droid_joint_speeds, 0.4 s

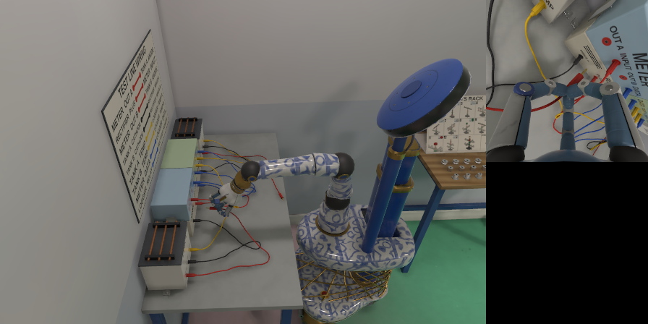R joints -80 25 -77 88 15 55 77, 578 144 135, 54 -10 -84, 25 -93 27, 0, tips 0 -8 133, 6 4 130, -7 7 134. Torso joints 289. Base. Camera 459 1096 1134, 1 -78 -63, -100 1 -3

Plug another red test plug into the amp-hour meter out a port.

[0.58, 0.11, 0.40, -0.28, 0.26, 0.01, -0.40, 1.00, 0.000, 0.000, 0.000, 0.000, 0.000, 0.000, 0.000, 0.000, 0.000, 0.000, 0.000, 0.000, 0.000]
